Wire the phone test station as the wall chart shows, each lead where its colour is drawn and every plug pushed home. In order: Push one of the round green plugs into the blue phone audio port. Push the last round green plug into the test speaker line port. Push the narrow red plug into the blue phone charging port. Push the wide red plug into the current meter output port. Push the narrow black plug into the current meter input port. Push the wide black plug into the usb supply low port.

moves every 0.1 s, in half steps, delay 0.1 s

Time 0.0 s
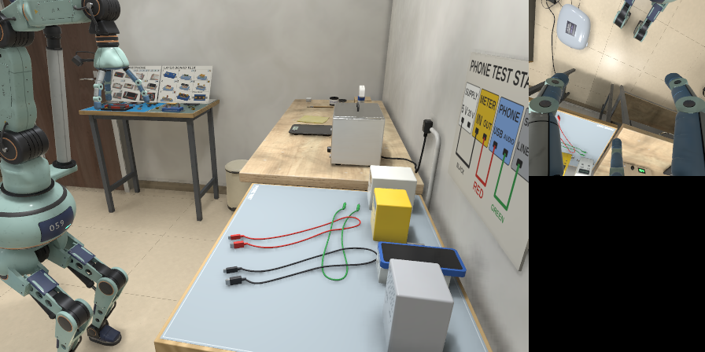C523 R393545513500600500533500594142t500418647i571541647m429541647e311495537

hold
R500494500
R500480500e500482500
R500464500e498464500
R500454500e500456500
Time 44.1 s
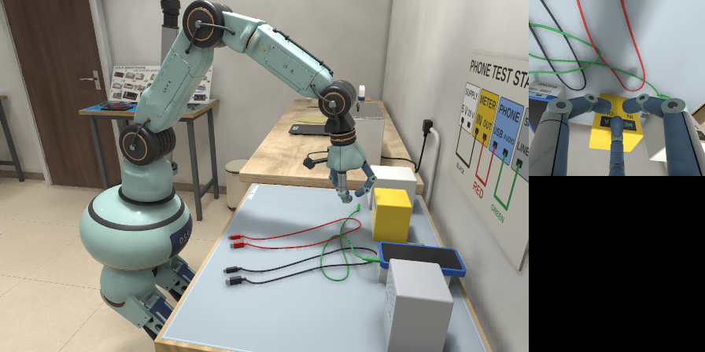C523 R556598450516599501544492590019t500483633i515509633m485509633e473497475

R524558582498472518500
R518560561499480514500
R509552535499488508500
R503540514500494502500
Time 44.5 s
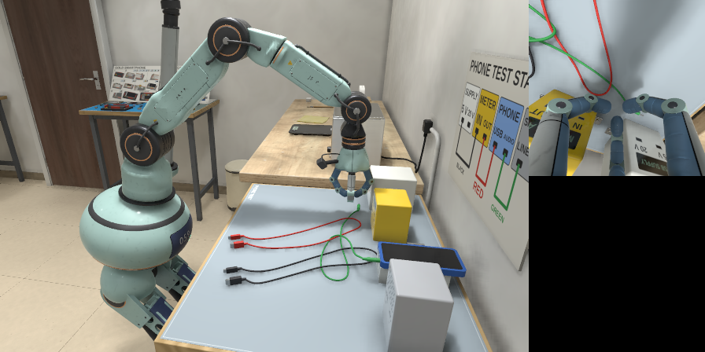C523 R561610468501600500524500597019t500483633i515509633m485509633e485506480

R500522502
hold
R500500500
hold
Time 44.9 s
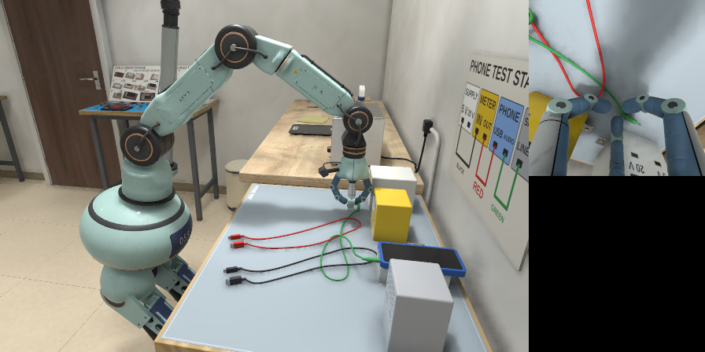C523 R561615470500600500521500598019t500483633i515509633m485509633e488508481

R500502500
R502514498
R506524495
R506526495
R502524498
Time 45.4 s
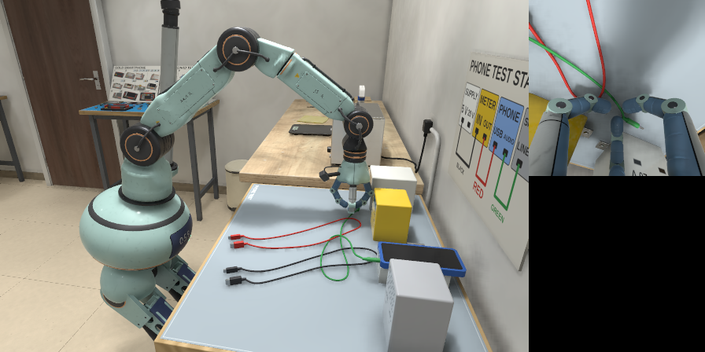C523 R562619469500600500521500598019t500483633i515509633m485509633e489510480

R500520500
R500514500
hold
R498502500
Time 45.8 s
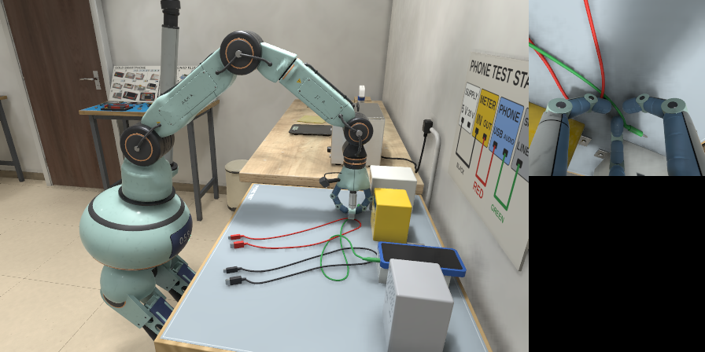C523 R562622469500600500521500598019t500483633i515509633m485509633e491512480

hold
hold
hold
R500504500
R500506500
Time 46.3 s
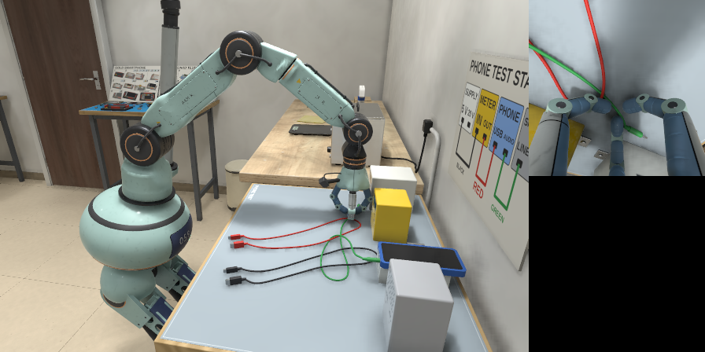C523 R562623469500600500521500598019t500483633i515509633m485509633e491512480

R500506500
R500500500
Rt500499501
hold
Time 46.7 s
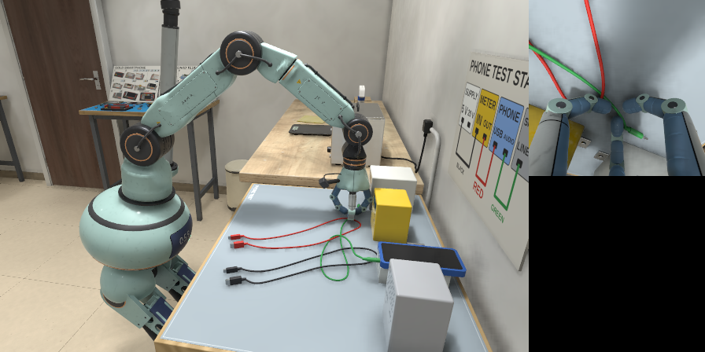C523 R562623469500600500521500598019t500483632i515509633m485509633e491512480

hold
hold
hold
Rt500505500i495497500m504497500
hold
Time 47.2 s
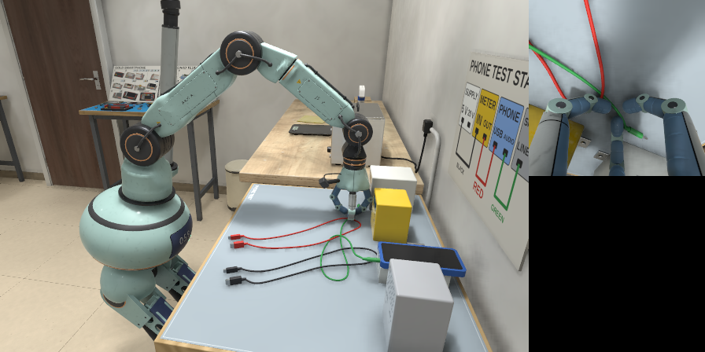C523 R562623469500600500521500598019t500483632i515509633m485509633e491512480

Rt500505500i495497500m504497500
Rt500498500i495497500m505498500
Ri495497500m505498500
Ri495497500m505498500
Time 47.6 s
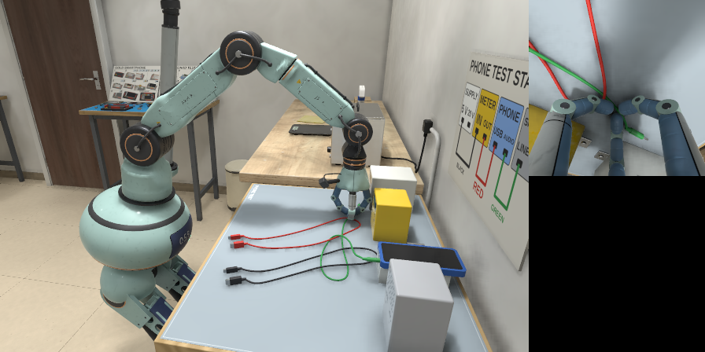C523 R562623469500600500521500598009t500486633i510505633m489506633e491512480

Ri495497499m505497499
Ri495497499m505497499
Ri494497499m505497499
Rt500502500i497499498m503498498
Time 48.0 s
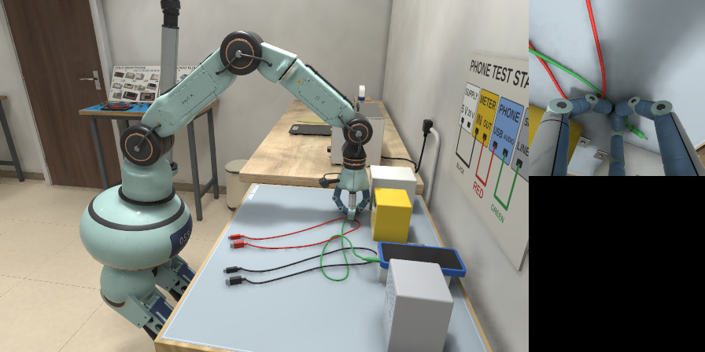C523 R562623470500600500521500598005t500483633i506503634m493504634e491512480

R500504498t500505498i494497495m506497495
Rt500506500i497499498m503499498
Rt500505500m502499498
Rt500504501i498500499
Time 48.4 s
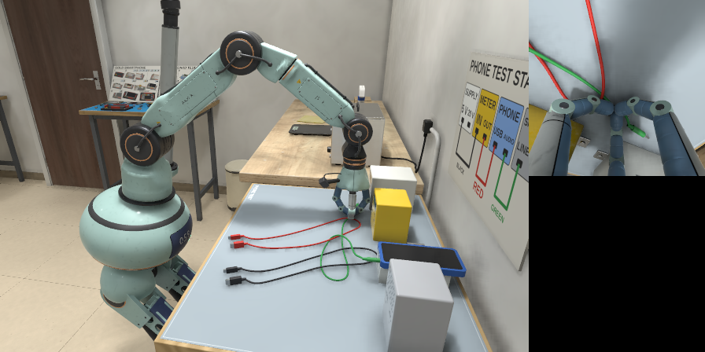C523 R562623470500600500521500598002t500487632i506502634m493503633e491512480

Rt500505500
Rt500505500m501500500
Rt500501499i497498498m502500499
Rt500503498i494497496m505498497
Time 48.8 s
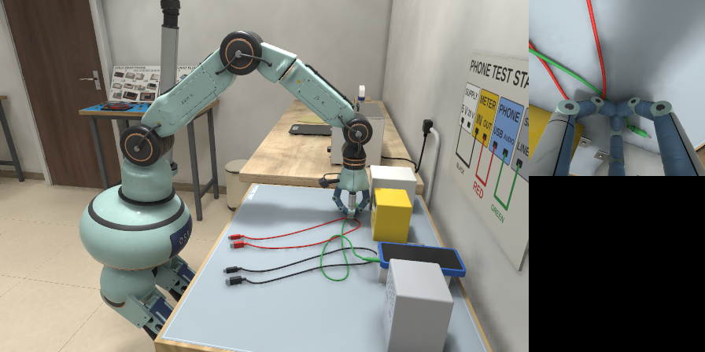C523 R562623469500600500521500598000t500491633i506503634m493503633e491512480

Rt500505496i491495493m508496494
Rt500506496i490495492m509495494
hold
hold
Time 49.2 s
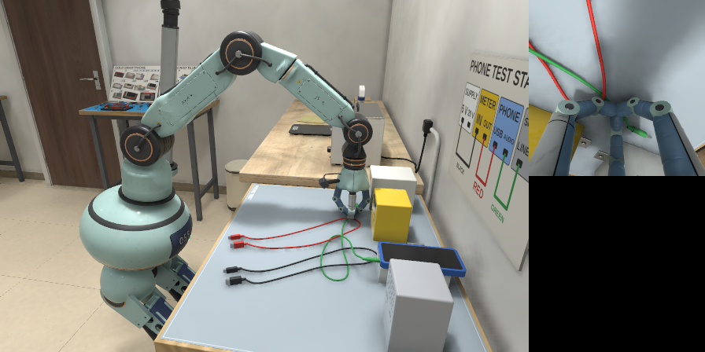C523 R562623469500600500521500598000t500491633i505502634m494503633e491512480

hold
R498498500
R494494499
R483492494
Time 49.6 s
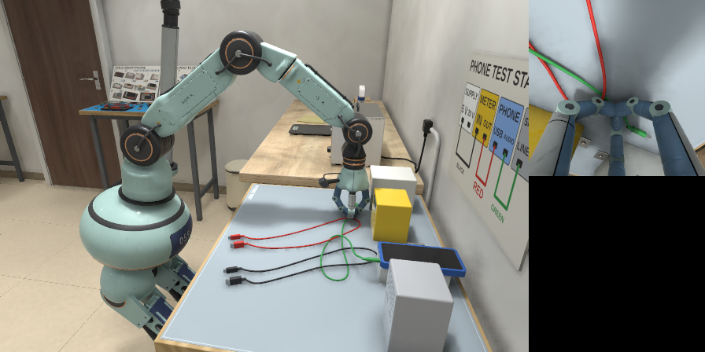C523 R562623469500600500521500598000t500492633i505502633m494503633e490512480

R471492491
R463496488
R461500488
R465502489i491496493
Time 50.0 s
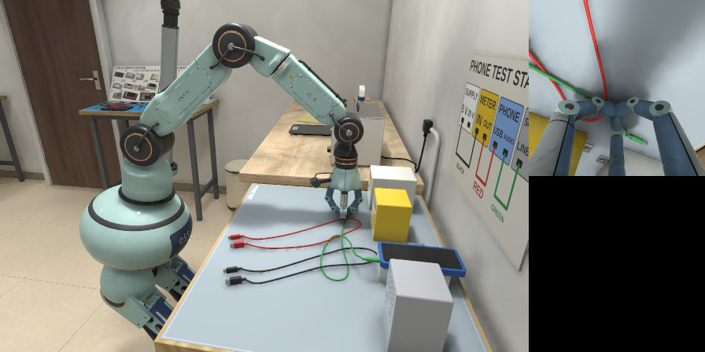C523 R555621467501600500521500598000t500491633i505502633m494503633e487508479

R473502491
R485500495
Rt500502499i495498497m504498498
Ri496498497m503498498
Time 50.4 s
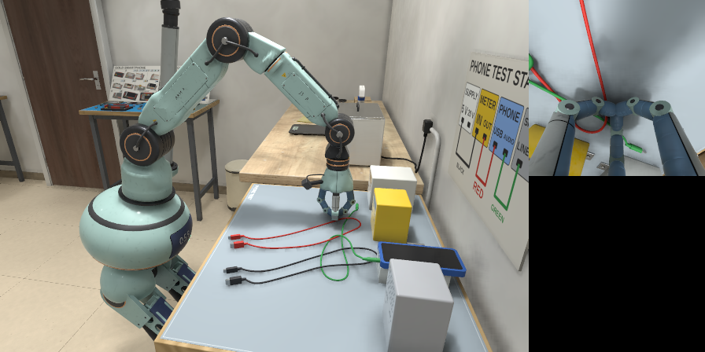C523 R550622466500600500521500598000t500491633i505502634m494503633e484505479

Ri496498497
Rt500502498i497498496m503498497
Rt500498499i501501498m499501498
Rt500493500i508505499m493504499
Rt500490501i511507499m489506500
Rt500492500i510506500
hold
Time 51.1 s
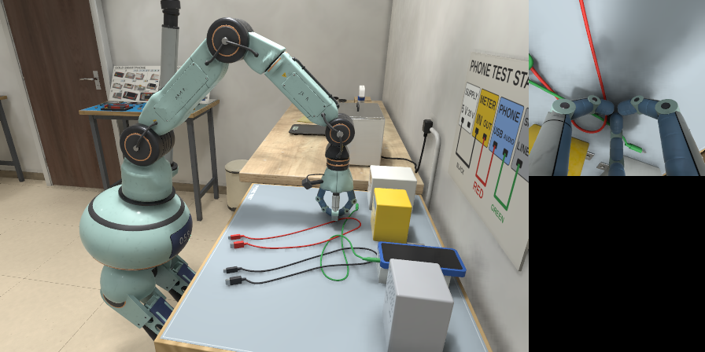C523 R550622466500600500521500598012t500485633i512506632m488506632e484505479

hold
Ri500501500m500501500
R500498500
R500486500
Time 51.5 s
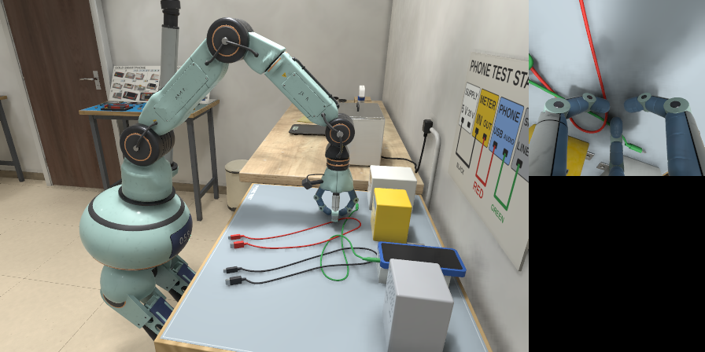C523 R550622466500600500521500598023t500481632i517509633m483509633e484505479

R500476500
R500470500
R500472500
R500482500
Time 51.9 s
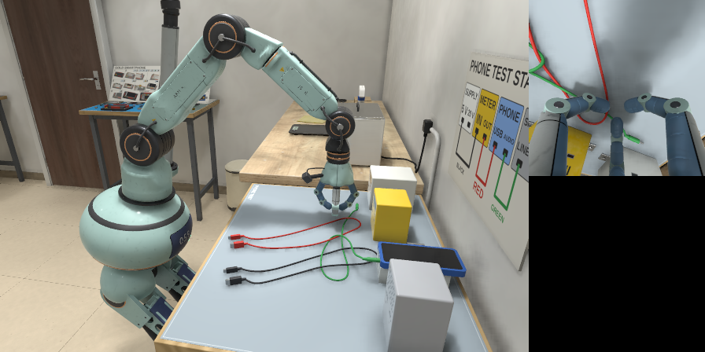C523 R550616466500600500521500598023t500480632i517510633m483510633e482503479

hold
hold
R502500500500498500500t500501500i499499500m501499500
R507498505500492498500t500502499i498499499m502499499
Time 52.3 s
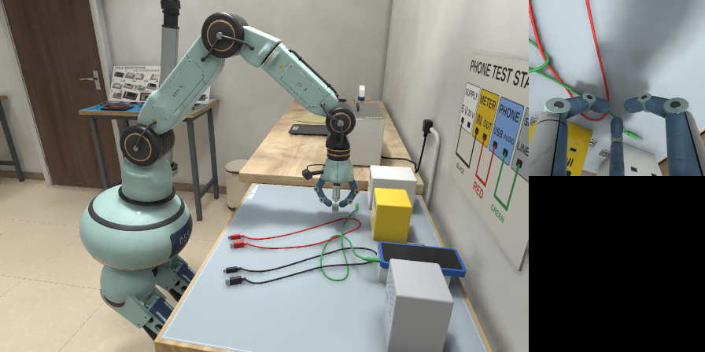C523 R550615466500600500521500598023t500480632i517510633m483510633e481502479

R511498511502482496500t500504498i495497497m505497497
R518494518503472492500t500500501i499500500m501500500
R524492524505464487500t500499501i501501501m499501501
R527492528505458487500i502501502
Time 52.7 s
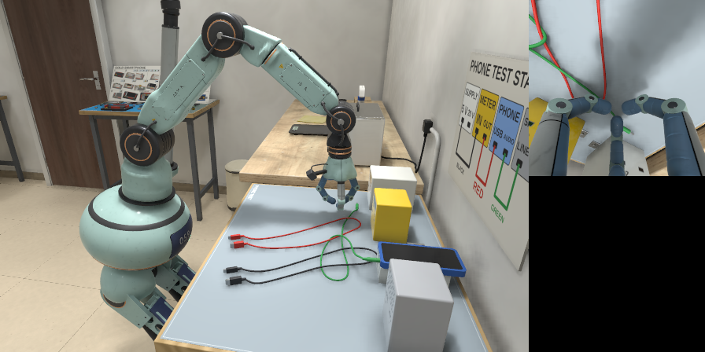C523 R553614469505600502505498600018t500483632i514508631m486508631e481502480

R529492529505454487500
R529490529505454487500
R529492529505456487500
R529498525505460487500
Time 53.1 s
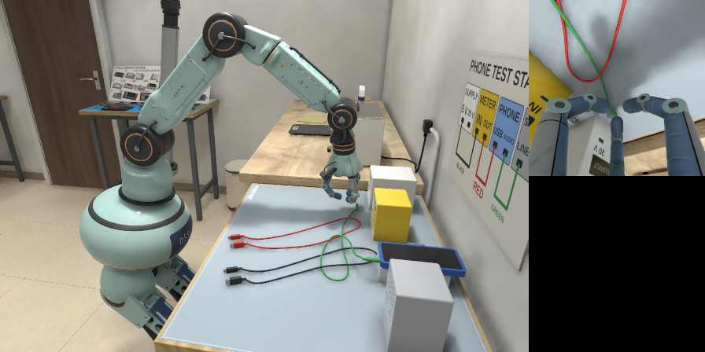C523 R560612475512599509470495595021t500482633i516509633m484509632e481502481

R526506518503468490500
R521516508501482494500
R514522503502494498500
R508516499
